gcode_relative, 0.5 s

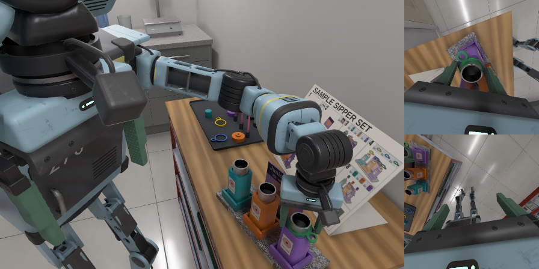R 396 -174 458, 0 0 -100, 0 -100 0, 110. L 599 122 159, 0 -1 -100, -97 -23 0, 64. Base. Camera 587 -290 658, -40 71 -57, 88 48 -2

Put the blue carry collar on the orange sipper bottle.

T2 G91 G1 X-0.2 Y1.0 Z21.3
